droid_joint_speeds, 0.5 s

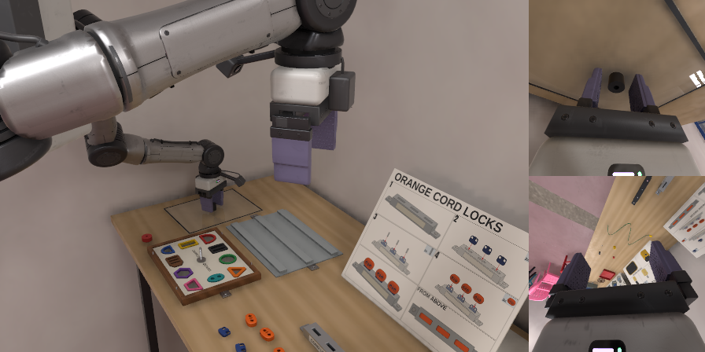R joints 99 23 -82 77 -85 103 -125, 599 -109 558, 0 0 -100, 0 100 0, 94. L joints -30 25 50 74 40 -75 116, 54 675 22, 0 0 -100, -17 -99 0, 44. Torso joints 521. Base. Camera 757 -636 778, -34 85 -41, 93 36 -2

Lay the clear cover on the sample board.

[0.00, 0.00, 0.00, 0.00, 0.00, 0.00, 0.00, 0.00, 0.01, 0.00, -0.01, -0.02, 0.00, 0.01, -0.01, 0.84, 0.000, 0.000, 0.000, 0.000]
